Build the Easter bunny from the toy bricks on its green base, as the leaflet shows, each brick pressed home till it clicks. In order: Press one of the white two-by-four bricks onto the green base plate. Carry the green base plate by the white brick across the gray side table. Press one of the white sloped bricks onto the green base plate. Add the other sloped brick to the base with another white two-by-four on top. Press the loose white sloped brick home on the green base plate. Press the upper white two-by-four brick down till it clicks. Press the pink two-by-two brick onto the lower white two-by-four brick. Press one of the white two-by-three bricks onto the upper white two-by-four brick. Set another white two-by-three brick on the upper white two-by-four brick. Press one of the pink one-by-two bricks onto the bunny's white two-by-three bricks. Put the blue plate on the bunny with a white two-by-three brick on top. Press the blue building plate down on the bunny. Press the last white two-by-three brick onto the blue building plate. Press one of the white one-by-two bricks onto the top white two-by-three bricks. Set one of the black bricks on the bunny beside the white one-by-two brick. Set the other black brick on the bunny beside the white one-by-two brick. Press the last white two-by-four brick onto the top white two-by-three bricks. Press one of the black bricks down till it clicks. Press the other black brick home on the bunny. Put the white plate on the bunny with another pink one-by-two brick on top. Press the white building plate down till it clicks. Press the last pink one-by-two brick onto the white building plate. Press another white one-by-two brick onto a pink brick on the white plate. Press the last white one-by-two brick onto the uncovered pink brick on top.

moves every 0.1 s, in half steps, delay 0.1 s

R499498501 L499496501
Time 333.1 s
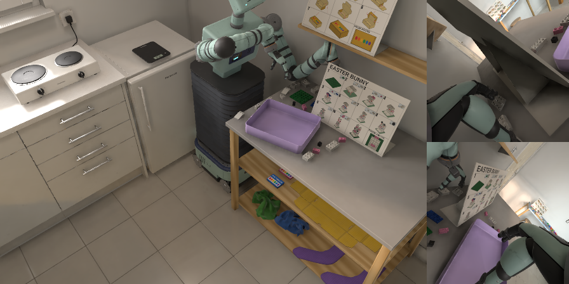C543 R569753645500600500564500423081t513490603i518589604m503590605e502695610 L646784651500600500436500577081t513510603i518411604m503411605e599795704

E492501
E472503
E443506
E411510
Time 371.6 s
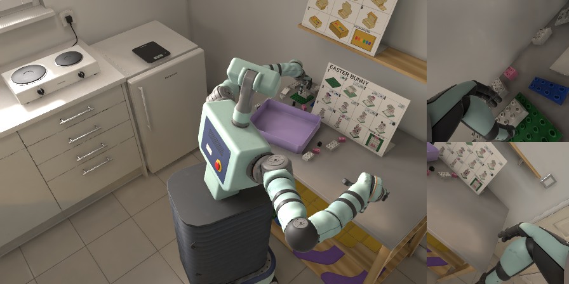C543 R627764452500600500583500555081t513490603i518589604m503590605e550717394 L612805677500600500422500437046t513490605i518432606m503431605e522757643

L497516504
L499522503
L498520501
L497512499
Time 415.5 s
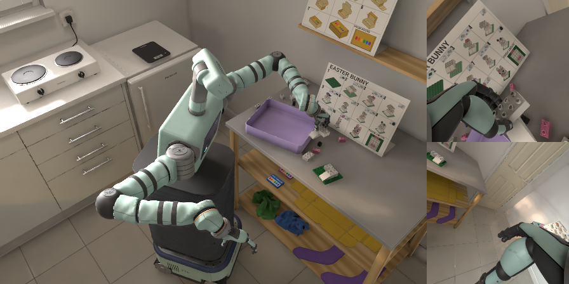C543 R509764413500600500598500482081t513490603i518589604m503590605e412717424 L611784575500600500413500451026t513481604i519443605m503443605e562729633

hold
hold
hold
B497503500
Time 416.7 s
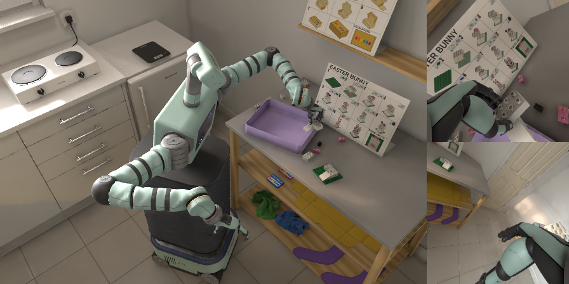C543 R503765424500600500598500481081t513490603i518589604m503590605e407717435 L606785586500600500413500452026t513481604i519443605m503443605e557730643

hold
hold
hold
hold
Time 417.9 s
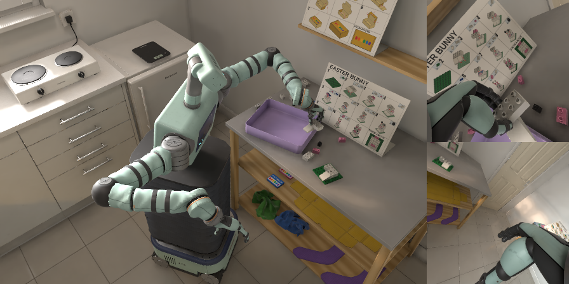C543 R503764424500600500598500481081t513490603i518589604m503590605e407717436 L606784585500600500413500451026t513481604i519443605m503443605e557729644

L508512439500504500500
L512518415500506500500
L514520399500508500500
L515522390499508497500
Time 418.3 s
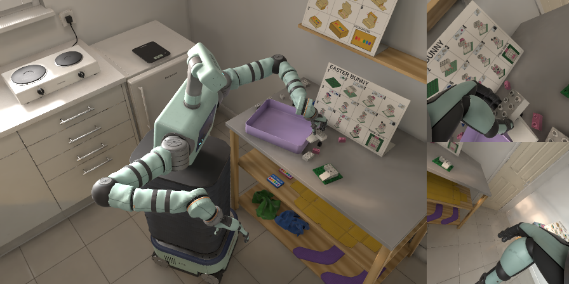C543 R503764424500600500598500481081t513490603i518589604m503590605e407717436 L608788570499600500411500455026t514481604i517443605m504443605e563733633

L516524388499508497500
L515522390499508497500
L511524406499506497500
L509526424499506497500
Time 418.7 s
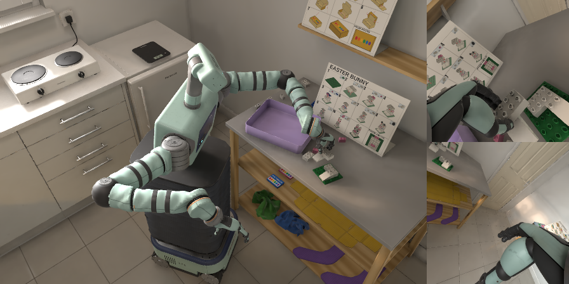C543 R503764423500600500598500481081t513490603i518589604m503590605e407717436 L611794545500600501409500460026t515481604i517443605m504444605e570740610

L506522455t501472490i500517494m500508497
L502514482
L500506496
hold
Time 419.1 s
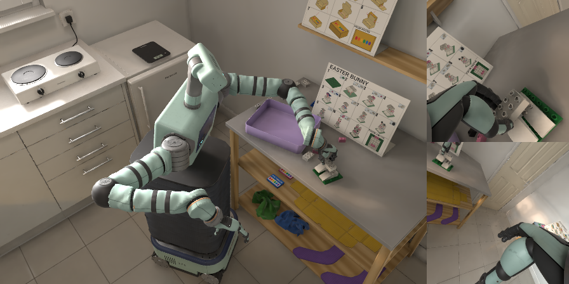C543 R503764423500600500598500481081t513490603i518589604m503590605e407717436 L612799536500600501408501461026t514481604i517443605m503443605e570744599

L497496501498500499500
L499496502
hold
hold
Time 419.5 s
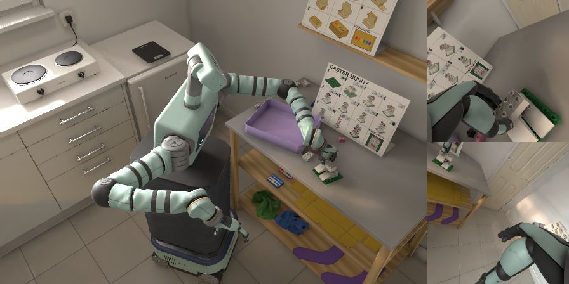C543 R503764423500600500598500481081t513490603i518589604m503590605e407717436 L612799536501600500408501462026t514481604i517443605m503443605e570744599

hold
L500504504499506502500t500473491m501509497
L502512505501510503500
L502520505499506502500
L504522501
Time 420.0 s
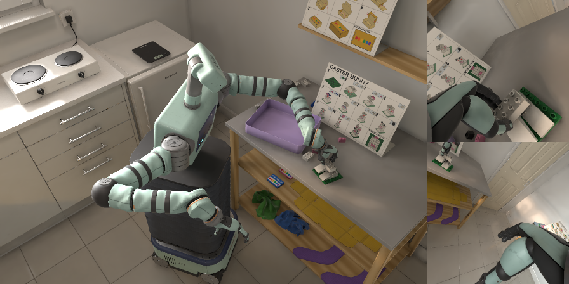C543 R503764423500600500598500481081t513490603i518589604m503590605e407717436 L613801536500600500406500465026t513481604i517443605m504443606e570745600

L504516501500500500500
L499510502
L497504501
hold
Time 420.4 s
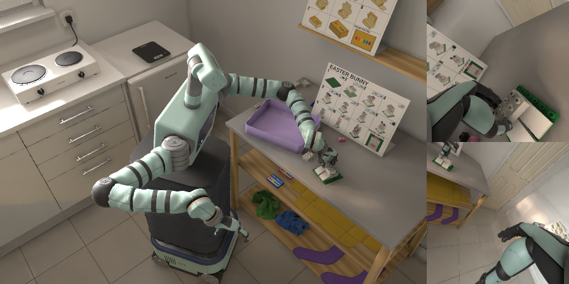C543 R503764423500600500598500481081t513490603i518589604m503590605e407717436 L613805536499600500406499466026t512481604i517443605m504443606e569748599

hold
L499498502500498500500
L500496500500494500500
L500496500500492500500t504473491
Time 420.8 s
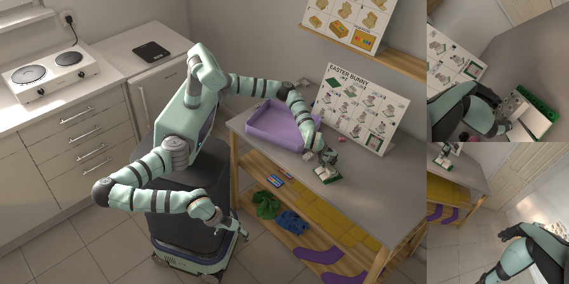C543 R503764423500600500598500481081t513490603i518589604m503590605e407717436 L613805536499600500406499465026t512481604i517443605m504443606e569748599

L500496500500492500500
L500498500
hold
hold
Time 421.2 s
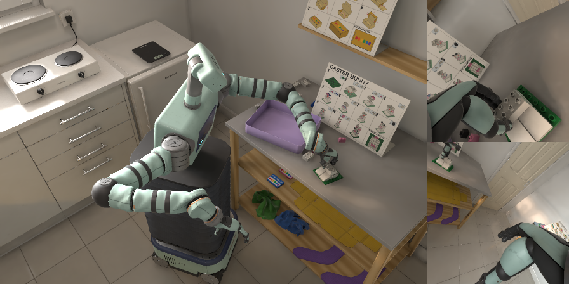C543 R503764423500600500598500481081t513490603i518589604m503590605e407717436 L614805535499600500408499460026t512481604i517443605m504443606e569748597

L499500502t502479494i500513496m500507497
Lt501493499i500504499m500503499
Lt500501500i500499500m500499500
L499498502500498500500t500501500m500499500
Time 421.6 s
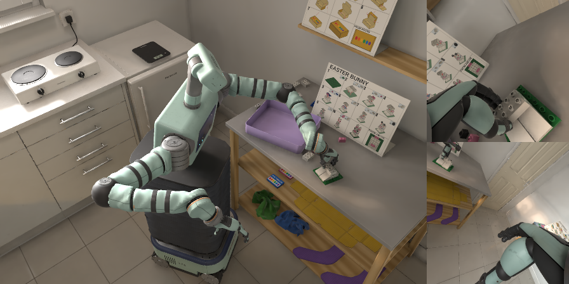C543 R503764423500600500598500481081t513490603i518589604m503590605e407717436 L614805535499600500408499461027t512482604i518443605m504442605e569748597

Lt500501500i500498500m500498500
L499494504t500502500i500498500m500498500
L499470504t500505500i500495500m500495500
L494450500i500494500m500494500
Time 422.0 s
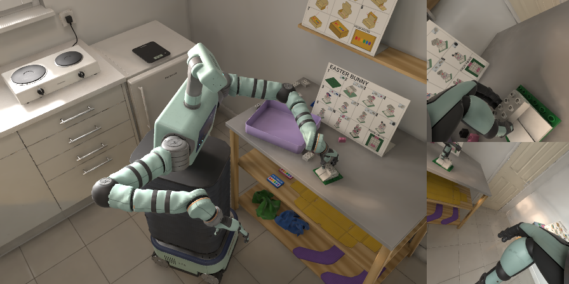C543 R503764423500600500598500481081t513490603i518589604m503590605e407717436 L614805535499600500408499460032t512484604i518440605m504440606e569748596

L469462491498502499500t501503500i500496500
L447486482t501500500i500498500m499498500
L438496477501500498500
L440496478501502498500
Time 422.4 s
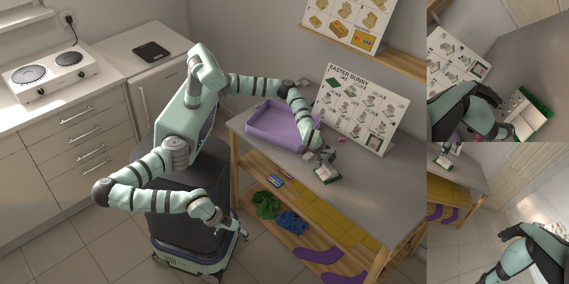C543 R503764423500600500598500481081t513490603i518589604m503590605e407717436 L608798533499600500408499461041t513488604i518435605m504434606e570744597

L462498488
L486504497
L499538502
L501572503
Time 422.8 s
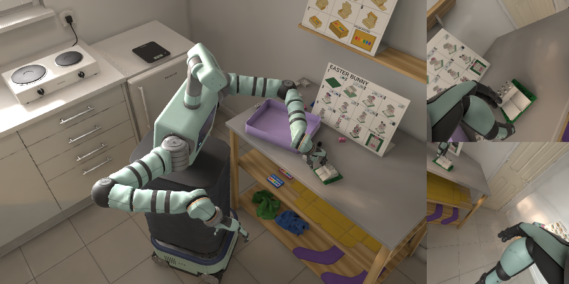C543 R503764423500600500598500481081t513490603i518589604m503590605e407717436 L599799530501600500408500461041t513487604i518435605m503434606e570743595

L499562502
L497538503
L496524505m500499500
L500522504
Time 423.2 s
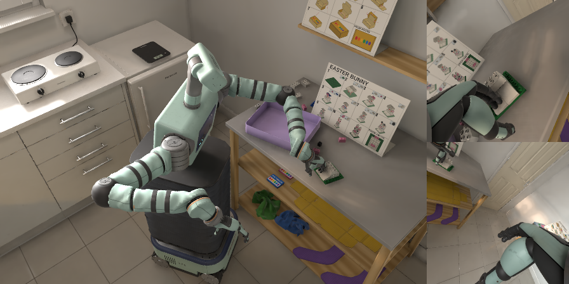C543 R503764423500600500598500481081t513490603i518589604m503590605e407717436 L600810530501600500408501461039t513487604i518437605m503436605e569750594

L502520505i500496501m500497501
Li500494501m500496501
L500510504i500493501
L500498504i500492502m500495502
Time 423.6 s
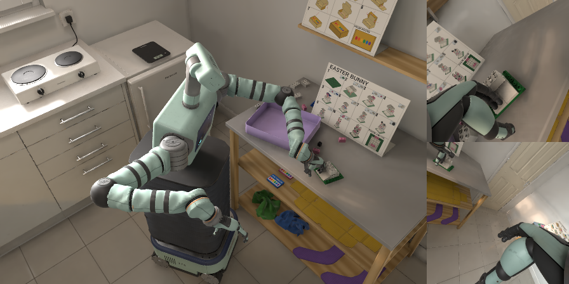C543 R502764423500600500598500481081t513490603i518589604m503590605e407717435 L599811530502600500408502461037t513487604i518439604m503437604e568751593

L502482505i500491502m500495502
L500464504m501496501
L497440503i500499500m500500499
L501430503i500503499m500502499
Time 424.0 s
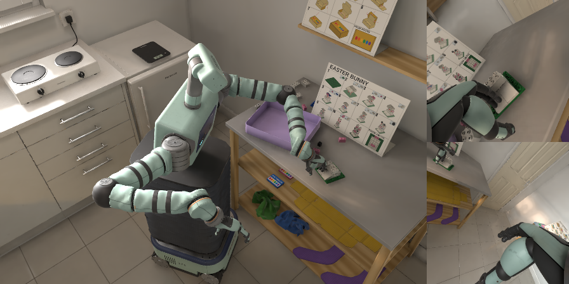C543 R503765423500600500598500481081t513490603i518589604m503590605e407717435 L600808530500600500408500461044t513487604i518430606m503432606e569749594

L533452502i500504499
L564482500
L548498503
L518502504
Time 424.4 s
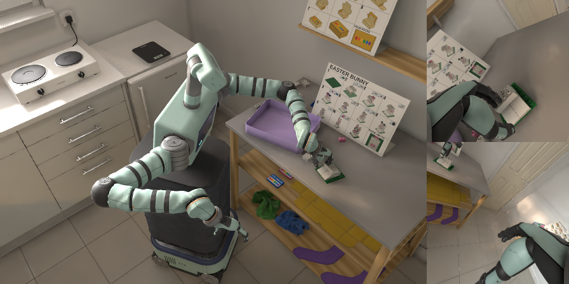C543 R502764423500600500598500481081t513490603i518589604m503590605e407717436 L607798530500600500408500461041t513487604i518434605m503434605e570744594

L501510503
L495520502
L497530503
L499534502
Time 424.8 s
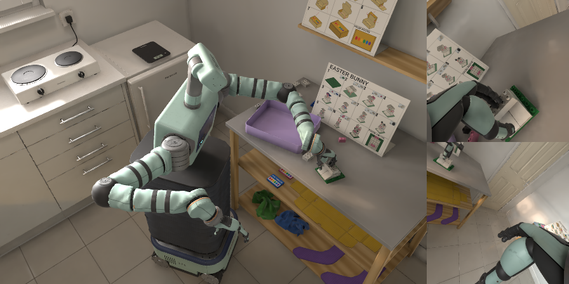C543 R503764423500600500598500481081t513490603i518589604m503590605e407717436 L609801530500600500408500461041t513487604i518434605m503434605e569746593

L499538502
L499538502m500499501
L501538503
L499534502i501498502m500498502
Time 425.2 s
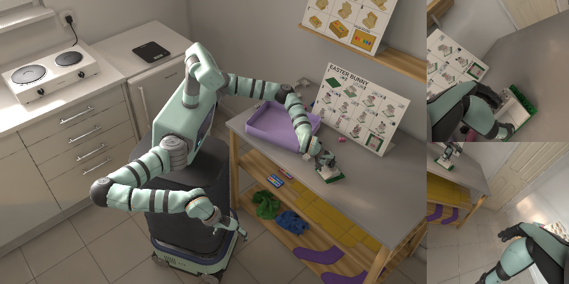C543 R502764424500600500598500481081t513490603i518589604m503590605e407717435 L609802530504600500408503461039t513487604i517436604m503435604e569748592

L499524502
L499510502i501497502
L499494502i501497502m500497502
L501480503
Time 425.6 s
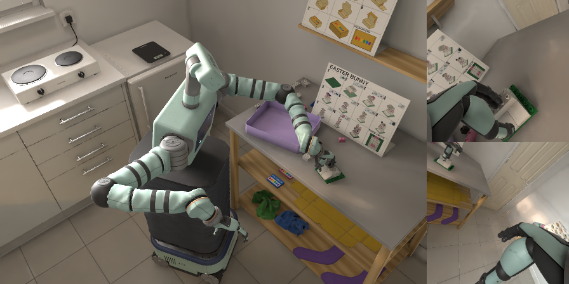C543 R502764423500600500598500481081t513490603i518589604m503590605e407717435 L609802530503600500408503461040t513487604i517435605m503435605e569748593

L499478502i501498501
Li500501499m500501499
L494492504
hold
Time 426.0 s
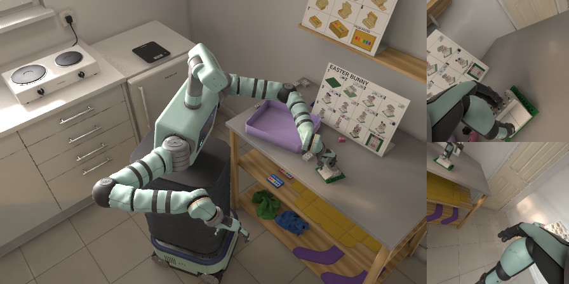C543 R503764423500600500598500481081t513490603i518589604m503590605e407717436 L610800530500600500408500461042t513487604i518433606m503433606e569746593

hold
hold
hold
L499498504
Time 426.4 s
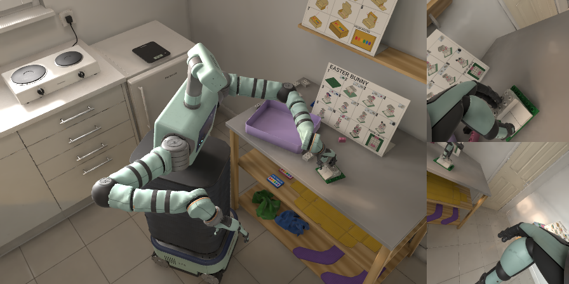C543 R503764423500600500598500481081t513490603i518589604m503590605e407717436 L609800530500600500408500461041t513487604i518434605m503434605e569746593

hold
hold
L499498502
hold
L499494502
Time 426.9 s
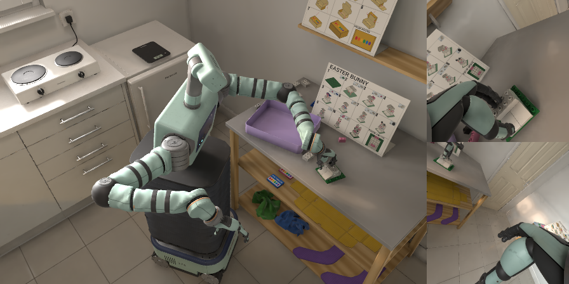C543 R503764423500600500598500481081t513490603i518589604m503590605e407717436 L610800530500600500408500461041t513487604i518434605m503434605e569746593

L497490501
L504490506
L517492513500504500500
L519496513500506500500
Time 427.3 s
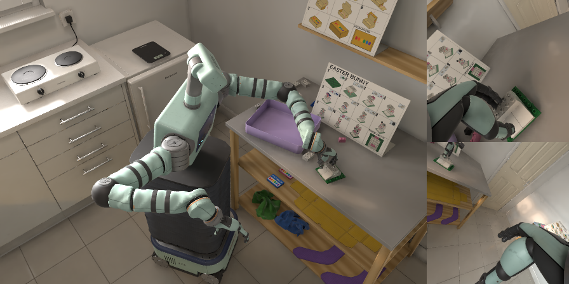C543 R503764423500600500598500481081t513490603i518589604m503590605e407717436 L611798530500600500408500462041t513487604i518434605m503434605e569745594

hold
L501504503
L499516502
L499526502
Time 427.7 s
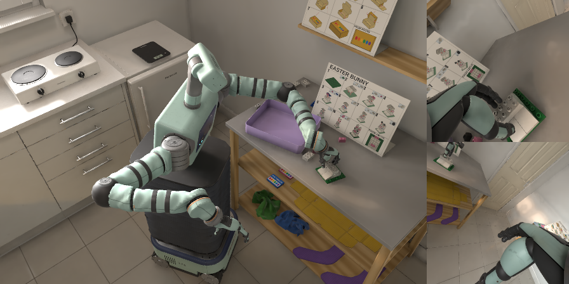C543 R503764423500600500598500481081t513490603i518589604m503590605e407717436 L613799531500600500407500464041t513487604i518434605m503434605e569746595

L497534503
L497534503
L496538500i500502500
L497540501m500501501
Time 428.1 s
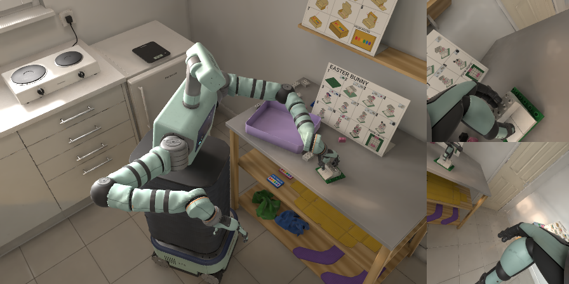C543 R502764424500600500598500481081t513490603i518589604m503590605e407717436 L613802531503600500407503464042t513487604i518432605m503433604e569748594

hold
L499530504i500503501m500502502
L497518503i500504501
L497500501i499504502
